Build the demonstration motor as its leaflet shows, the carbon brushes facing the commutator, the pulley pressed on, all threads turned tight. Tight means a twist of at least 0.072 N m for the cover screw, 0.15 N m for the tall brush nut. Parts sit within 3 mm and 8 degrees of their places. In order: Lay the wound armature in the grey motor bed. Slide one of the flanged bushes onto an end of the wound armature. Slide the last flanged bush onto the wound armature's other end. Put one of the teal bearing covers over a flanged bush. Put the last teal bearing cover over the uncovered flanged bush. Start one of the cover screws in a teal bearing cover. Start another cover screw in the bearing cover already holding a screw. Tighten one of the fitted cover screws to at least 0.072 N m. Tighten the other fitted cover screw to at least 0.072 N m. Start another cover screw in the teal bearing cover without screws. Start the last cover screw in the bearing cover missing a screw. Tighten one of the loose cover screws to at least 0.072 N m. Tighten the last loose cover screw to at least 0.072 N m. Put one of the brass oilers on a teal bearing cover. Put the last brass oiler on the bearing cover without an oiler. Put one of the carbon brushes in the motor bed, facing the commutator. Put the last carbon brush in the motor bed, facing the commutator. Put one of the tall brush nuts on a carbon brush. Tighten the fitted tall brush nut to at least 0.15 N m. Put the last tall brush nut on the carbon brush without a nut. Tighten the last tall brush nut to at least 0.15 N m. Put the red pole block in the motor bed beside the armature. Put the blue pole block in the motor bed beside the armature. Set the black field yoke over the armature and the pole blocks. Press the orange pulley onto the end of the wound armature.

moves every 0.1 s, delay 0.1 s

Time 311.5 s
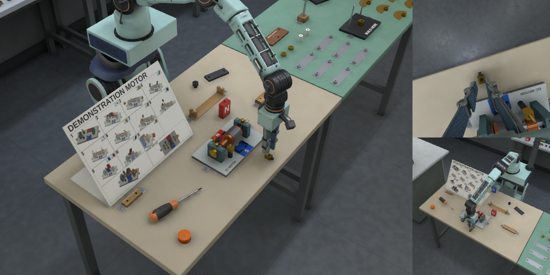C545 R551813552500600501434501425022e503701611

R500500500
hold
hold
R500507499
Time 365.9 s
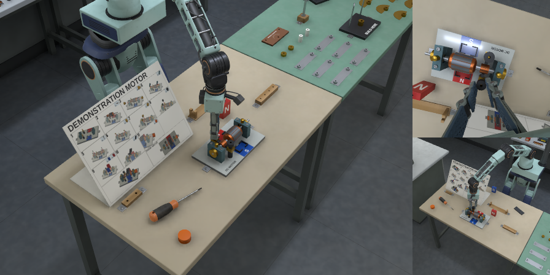C545 R505802561500600501476501403024e467690627

R500500500500558500500e515504510
R500500500500557500500
R500500500500559501500
R500500500500557501500
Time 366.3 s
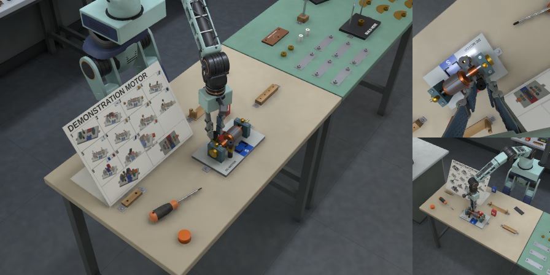C545 R505803561500600501409500458024e473692631

R500500500500556501500
R500500500499558501500
R500500500499558501500
R500500500500557501500
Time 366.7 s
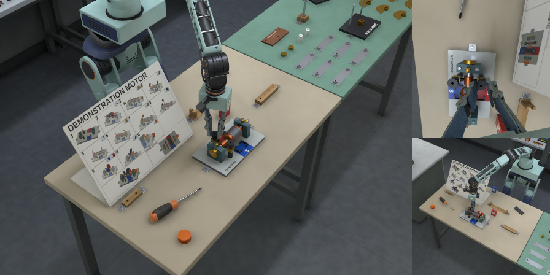C545 R505803561500600501410500543024e477694634

R500500500500558501500
R500500500500558501500
R500500500500558501500
R500500500500557501500e511511507
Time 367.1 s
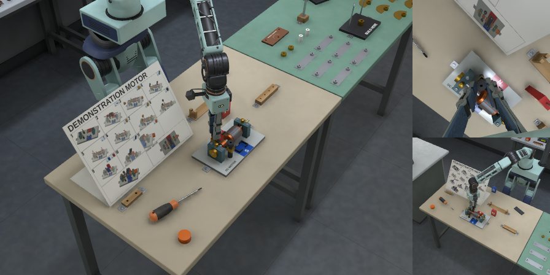C545 R505803561500600501475499597024e481697637

R500500500500558501500
R500500500499557501500
R500500500499553500500
R500500500499533500500
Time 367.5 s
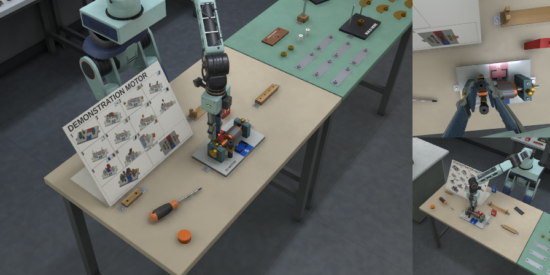C545 R505803561500600501566499575024e486702640

R500500500499512500500
hold
hold
R500499500500488500510
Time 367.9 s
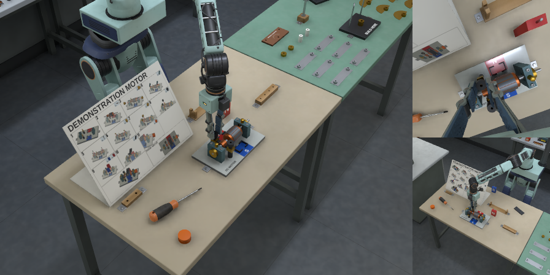C545 R505803561500600500573500568024e486702640

R500499500500475500506
R500499500500460500500
R500500500500448500500e495495496
R500500500500443500500
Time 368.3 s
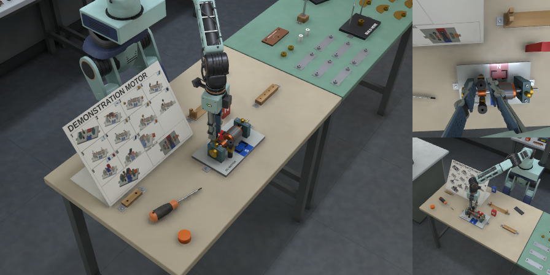C545 R505802561500600501535500594030e485700639

R500500500500443500500
R499499500500443500500
R499500500501442500500
R500500500500443500500
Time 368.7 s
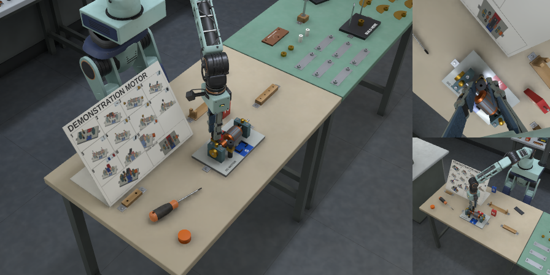C545 R505802561500600501450499586030e481697637

R500500500500444500500
R500500500501443500500
R500500499501442500500
R500500500500441500500e491495494
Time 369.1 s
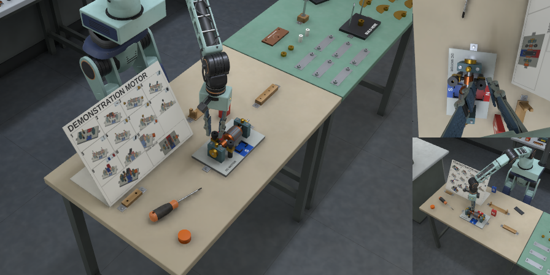C545 R505802561499600501402499517030e477694634

R500500501500442499500
R500500501500443499500
R499500499500443500500
R500500500500442500500
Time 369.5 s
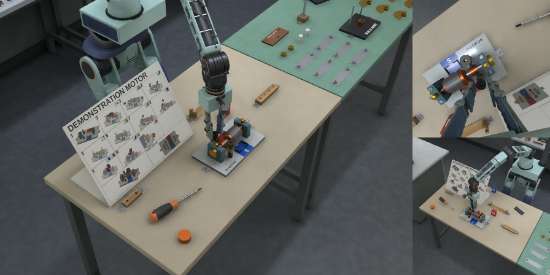C545 R505802561500600500424500435030e472691631

R501500500500442500500
R500500500500442500500
R500499500501443500500e491500493
R500500500501443500500
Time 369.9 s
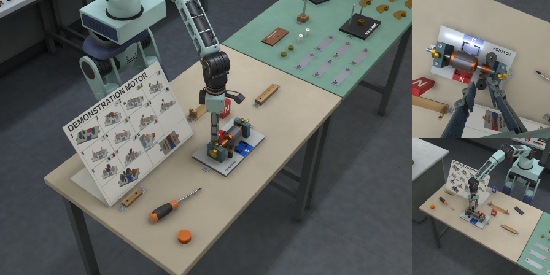C545 R505802561500600500503500400030e466690627

R500501500500443500500
R500500500500442500500
R500499500500442500500
R500500500500442499500
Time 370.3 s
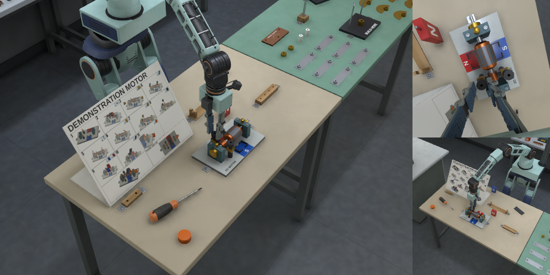C545 R505802561499600501579501438030e462690624

R500501500500442499500
R500501500500443500500
R500501500501446500500
R500500500500467500500
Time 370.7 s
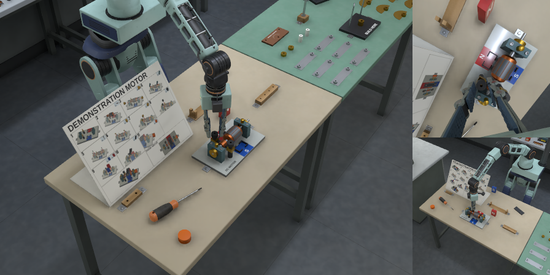C545 R505802561499600501595500530030e455692619

R499500500500489500500
hold
R500501500
hold
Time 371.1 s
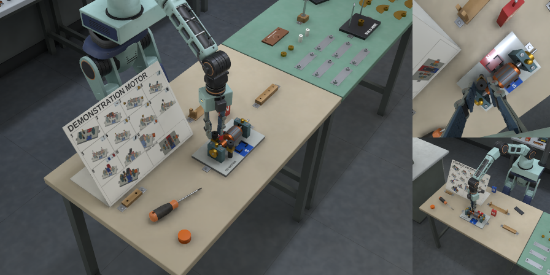C545 R505802561499600500592500540030e454692619

hold
R500500500500512500470
R500500500500526500500
R501500500500540500500
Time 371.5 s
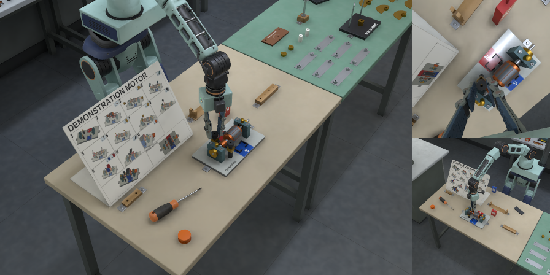C545 R505803561499600501598500522023e455692619

R500500500500552500500
R500500500500557500500
R500500500500557500500e515498510
R500500500500557501500
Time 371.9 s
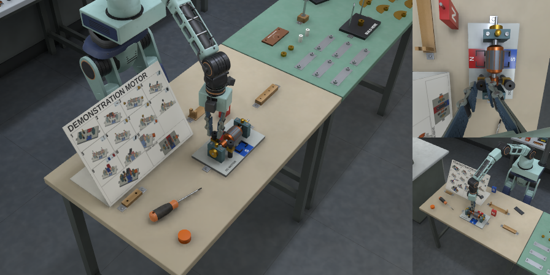C545 R505803561500600501588500452023e459691621

R500500500500558501500
R500500500500557501500
R500500500500558501500
R500500500500557501500
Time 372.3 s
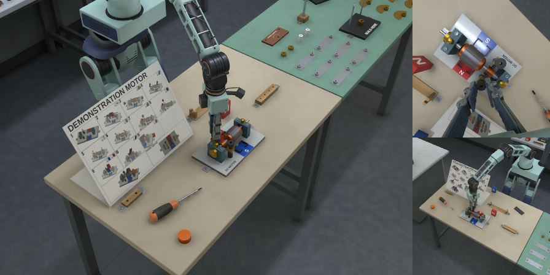C545 R505803561501600501518501402023e465691626

R500500500500557501500
R500500500500558501500
R500500500500558501500
R500500500500557501500
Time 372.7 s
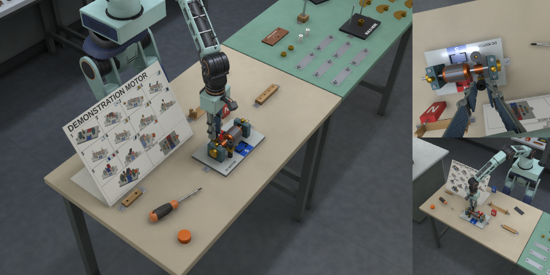C545 R505803561500600500436501423023e470691629

R500500500500558501500
R500500501500558501500
R500500501500558500500
R500500501500558500500e514507509
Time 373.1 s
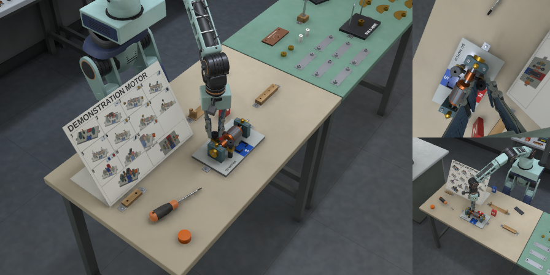C545 R505803561500600500400500500023e474693632

R500499500500558501500
R500499500500557501500
R501499500500557500500
R501499500500557500500
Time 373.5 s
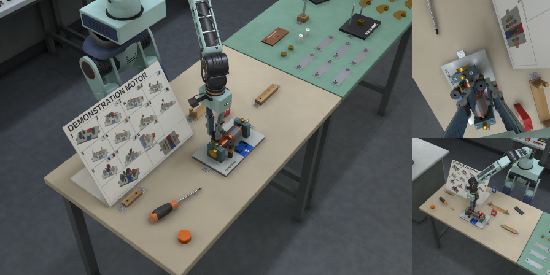C545 R505803561500600501437500578023e480696636

R501499500500557501500
R501499500500558501500
R501499500500558500500
R501499500500558500500e510511506
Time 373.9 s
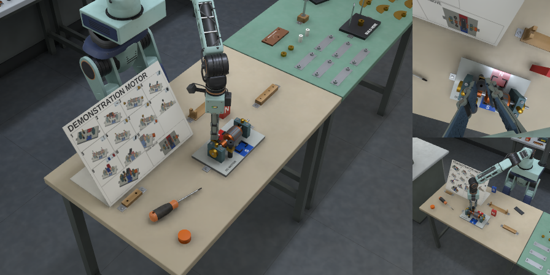C545 R505803561500600501530499595023e484700639

R501499500500554500500
R501499500500534500500
hold
R501499500500501500500
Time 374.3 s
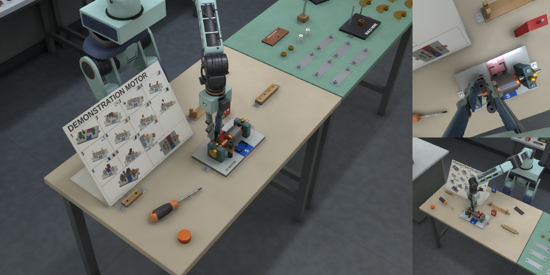C545 R505803561500600501573499568023e487703640

hold
R501499500500498500510
R501499500500488500507
R500498500500475500500
R499499500500460500500
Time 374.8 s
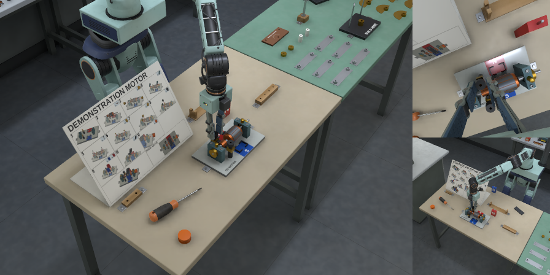C545 R505803561500600501565499576030e486702640

R499500500500448500500
R499500500500443500500
R499500500500442500500
R500500499500443500500
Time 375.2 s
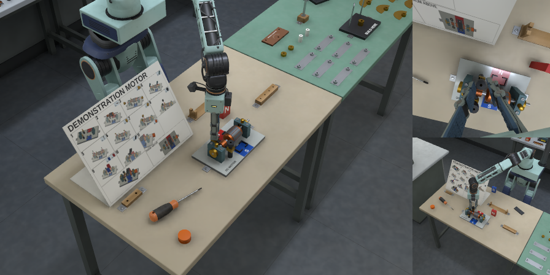C545 R505803561500600501503499600030e483699638

R500500500501443500500e492495495
R500500500500442500500
R500500500500442500500
R500500500501443500500
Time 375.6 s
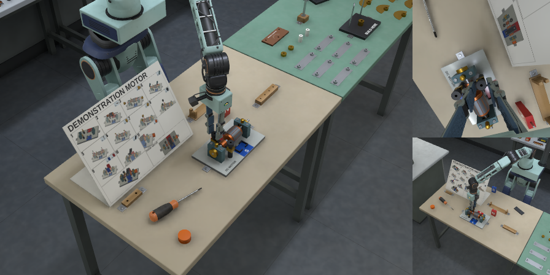C545 R505802561500600500425500566030e480696636

R500500500501442500500
R500500500500443499500
R500500500500443499500
R499500500500442500500
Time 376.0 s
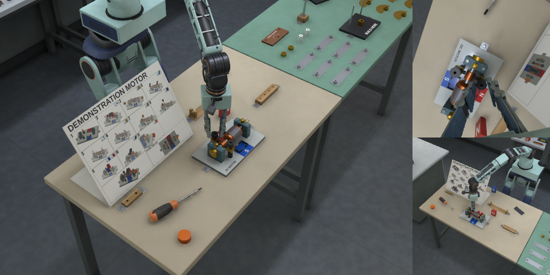C545 R505803561500600501401500484030e474693632

R500499500500442500500
R500500500500443500500e491498494
R500500500500442500500
R500500500501443500500
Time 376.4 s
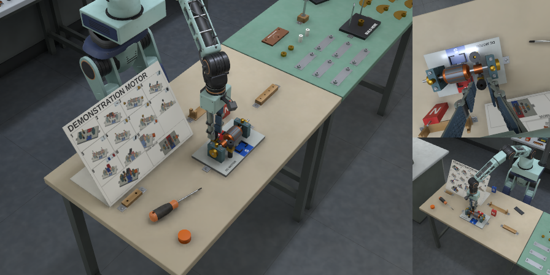C545 R505802561500600500450500413030e470691629

R500500500500442500500
R500500500500443500500
R500500500500444500500
R500500500501443500500
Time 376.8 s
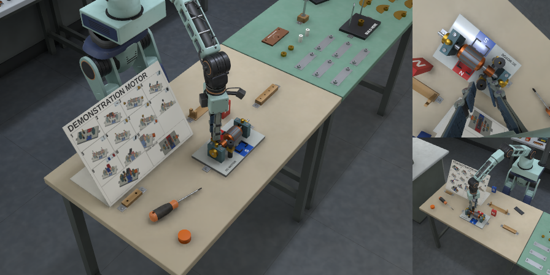C545 R505802561499600501536501407030e464691625

R500500500501442500500
R500500500500442499500
R500500500500443499500
R500500500500442500500
